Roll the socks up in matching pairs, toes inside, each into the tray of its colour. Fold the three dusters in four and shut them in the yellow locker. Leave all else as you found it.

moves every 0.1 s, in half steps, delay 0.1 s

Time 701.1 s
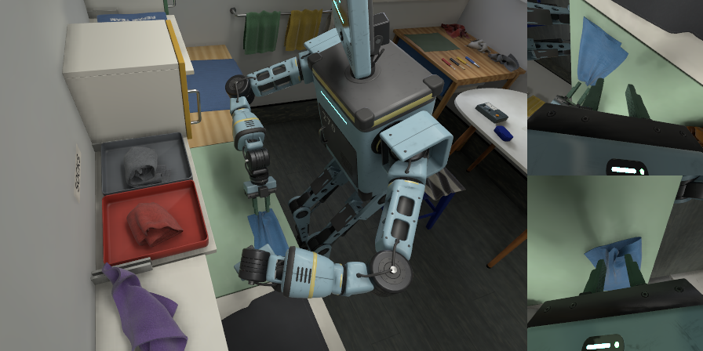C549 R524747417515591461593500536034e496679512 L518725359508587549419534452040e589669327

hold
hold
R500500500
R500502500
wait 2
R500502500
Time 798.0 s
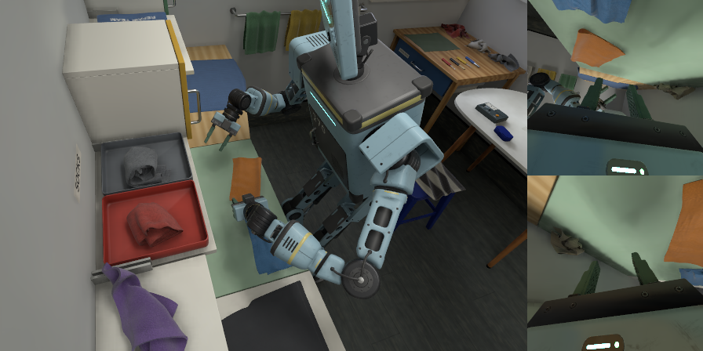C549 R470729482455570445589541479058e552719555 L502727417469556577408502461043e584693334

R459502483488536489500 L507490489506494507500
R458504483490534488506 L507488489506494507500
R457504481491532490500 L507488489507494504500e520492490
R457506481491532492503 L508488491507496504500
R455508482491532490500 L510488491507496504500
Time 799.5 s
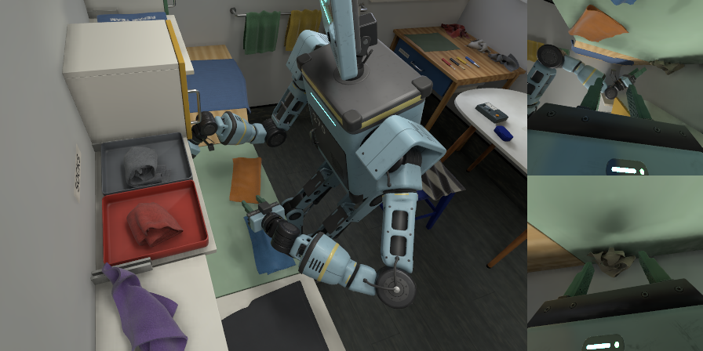C549 R431737463439576477538503408080e531722504 L511717409453533582413500450043e605691329

hold
hold
hold
R484506496500486500490
R470512490501474502479
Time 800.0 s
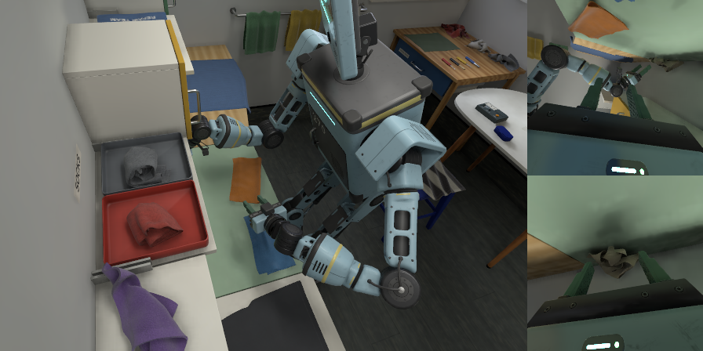C549 R428738461439576480531500405080e529720500 L512716408451531582414500449043e607690328

R466512489499470502500
R467512489499468502486
R467510489499468502500
R467512489499468502490
R467512489499468502500
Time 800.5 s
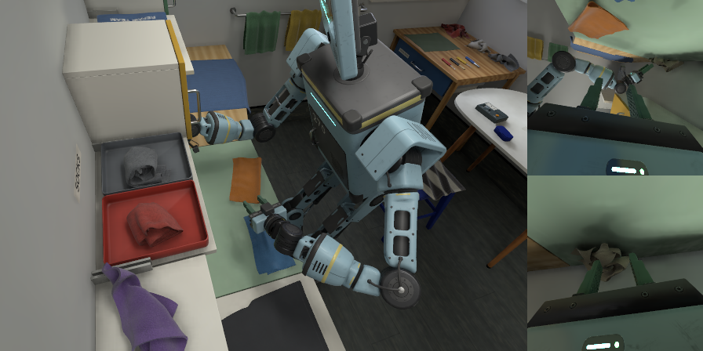C549 R419741458445575463556500417049e519716506 L512716408451531582414500449043e607690328

R467510489499470502489
R467510489499470502500
R471510492499472502500
R482506497498482501500
R494502500500494500500
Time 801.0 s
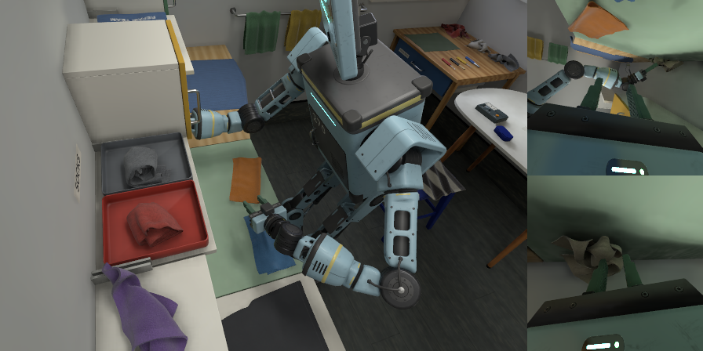C549 R410744454457573447577500437028e507707509 L512716408451531582414500449043e607690328

hold
hold
R501502496500494500500
R502504491500486500500
R501502489500484500500
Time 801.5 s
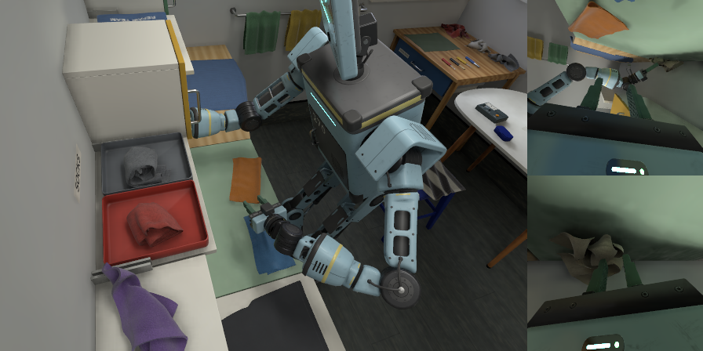C549 R410744454459573446580500439028e505706509 L512716408451531582414500449043e607690328

R501502489500484500497
R503504489500484500500
R501504489500484500497
R501506489502484499500
R501504489500484500500
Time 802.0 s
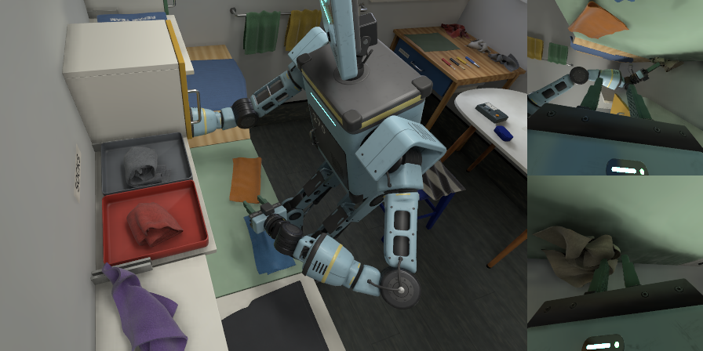C549 R410746451468573439589500454024e501702508 L512716408451531582414500449043e607690328

R502502493
R501500498500498500500
R500500500
hold
R500500500
R507496496
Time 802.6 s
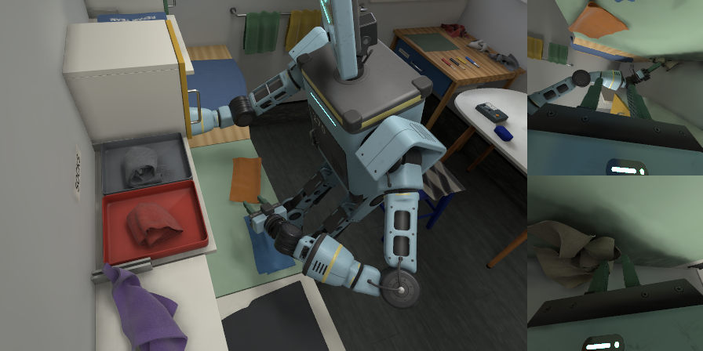C549 R411746449473573437592500460024e499699507 L512716408451531582414500449043e607690328

R513494494500500500497
R512494492
R508496493
R503502495
R501508498
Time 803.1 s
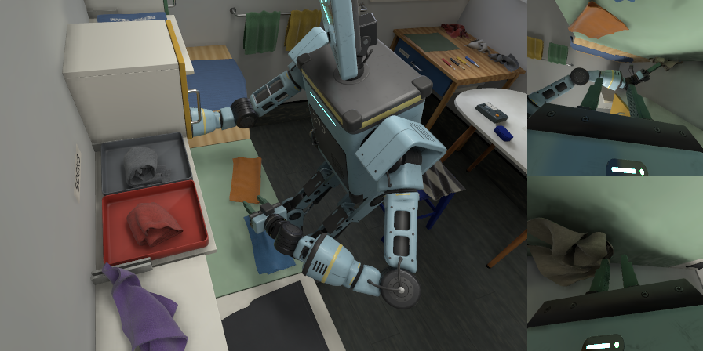C549 R413745448472573437592500460021e501701507 L512716408451531582414500449043e607690328

R499510498
R499516498
R498520499
R498524499502500499500
R498514501
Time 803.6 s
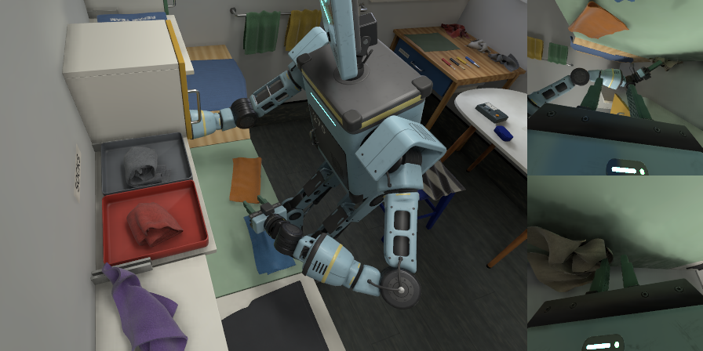C549 R413748447473573437592500460021e501701506 L512716408451531582414500449043e607690328

R500504500500500500500
hold
hold
hold
R498502501
R498504501500500500479
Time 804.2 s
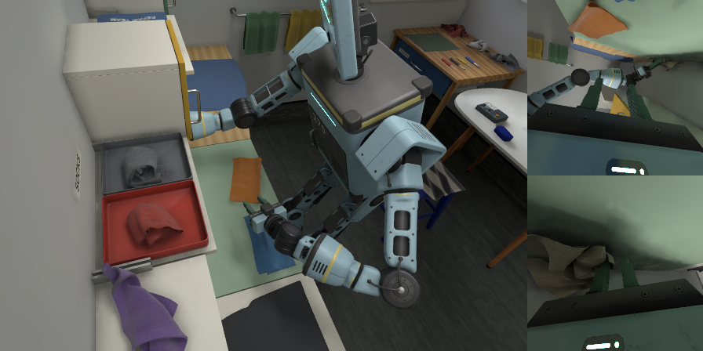C549 R413750447473573438592500460021e500700506 L512716408451531582414500449043e607690328

hold
hold
hold
hold
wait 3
R527484492498500501500
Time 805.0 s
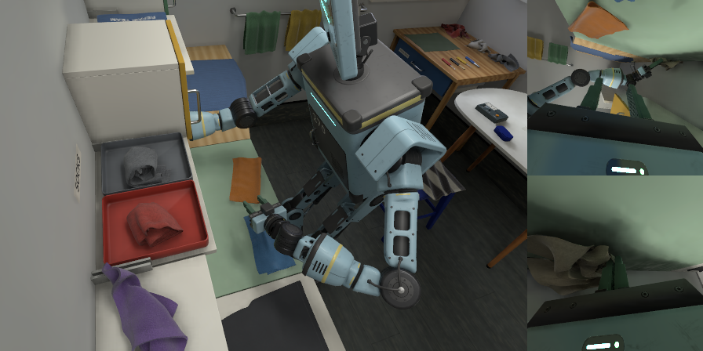C549 R413751447473573438592500460002e500700506 L512716408451531582414500449043e607690328

R556468484494500502500
R570462481493500504500
R570462481492498502500e559552510
R570466481494496502500e554542505
R570468481494494502500
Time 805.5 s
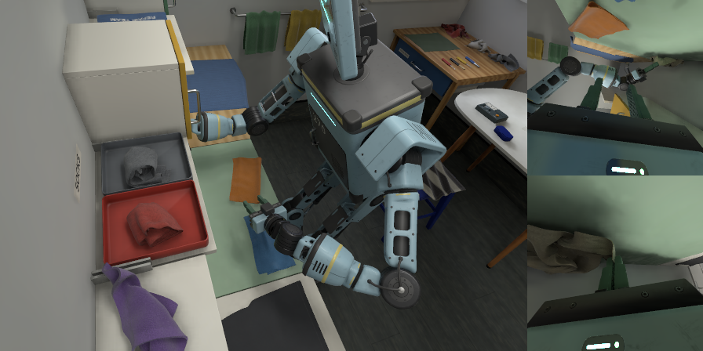C549 R427742444471570434592500460002e512712509 L512716408451531582414500449043e607691328

R570470481492494502500
R570474483492494502500
R569474486492492502500
R567474486492492502500
R567476486492494502500
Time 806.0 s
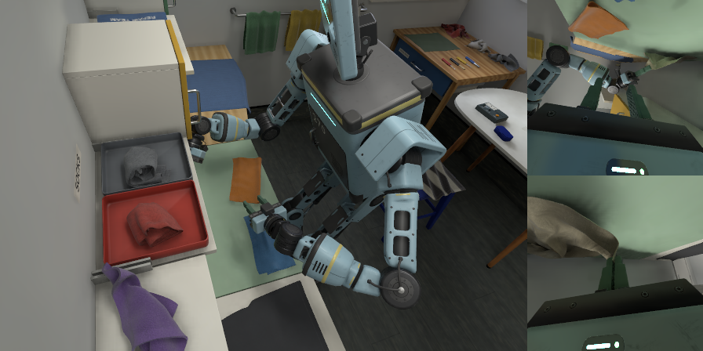C549 R446734440473564428594500465002e526721512 L512716408451531582414500449043e607691328

R565474487492494502500
R563472488494494502500e539514499
R561468488494494502500e537512497
R558464491494490502500e528508502
R557462494494488502500
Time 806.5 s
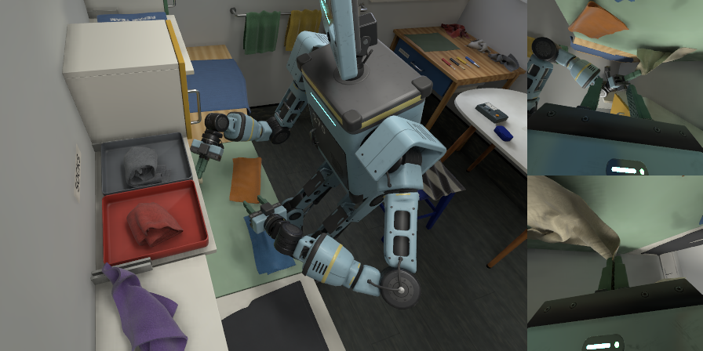C549 R464726437476559423595500470002e537725513 L512716408451531582414500449043e607690328

R557458494496486499500
R558454493498486499500
R557450494496486501500
R555446496496486501500
R551444497496486501500
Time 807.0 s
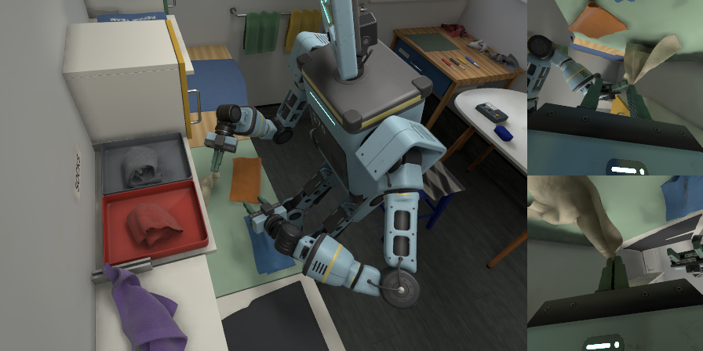C549 R479713435485556418598500481002e540726514 L512716408451531582414500449043e607690329

R545442497496486499500e486496488
R541440496498486499500e480494481
R537438497498486501500e472490481
R531436499498484501500e457484488
R527434500498482501500e437476504
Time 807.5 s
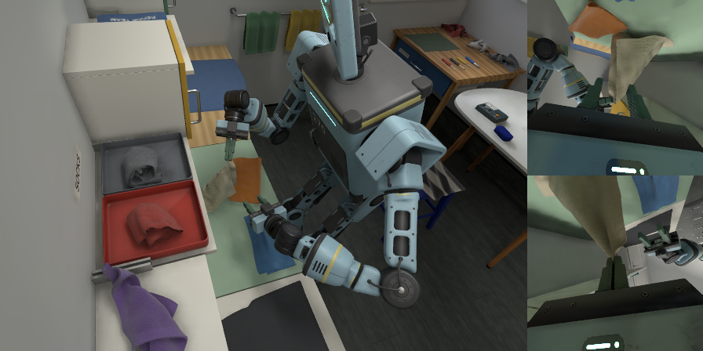C549 R491696435495554416600500494002e536725511 L512716408451531582414500449043e607690329

R525430501500482500500e419466522
R526426503499482498500e410454527
R523424501499480498500e409444525
R519422501500480500500e413436522
R515418502500482500500e413424522
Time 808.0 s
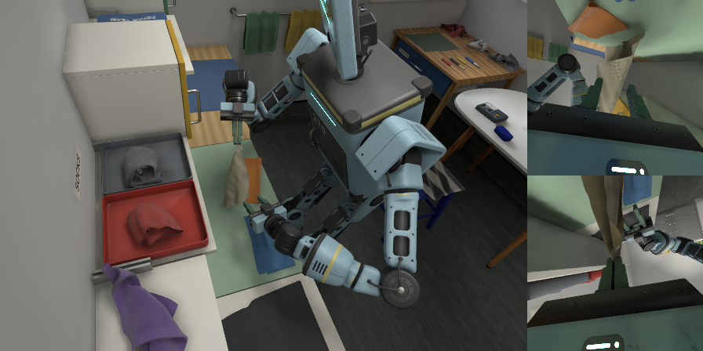C549 R497678435508553416600500509002e514714516 L512716408451531582414500449043e607691328

R513418502499482498500e423426506
R509444502499488498500
R502478499
R500496500
hold
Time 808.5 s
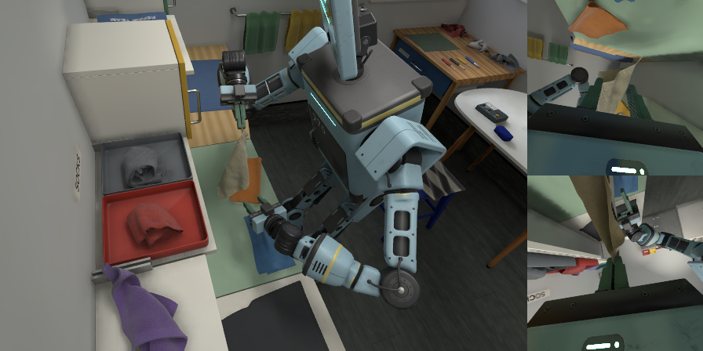C549 R499661436518553417598500521002e498699517 L512716408451531582414500449043e607691328

hold
hold
hold
R500500500500498500500
hold
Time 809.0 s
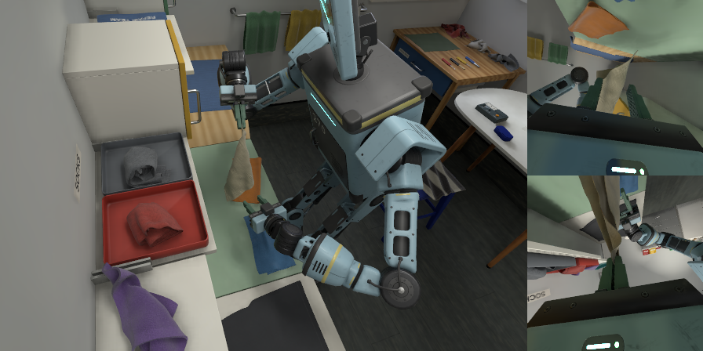C549 R499661436518553417598500521002e499700517 L512716408451531582414500449043e607691328

hold
hold
hold
hold
hold
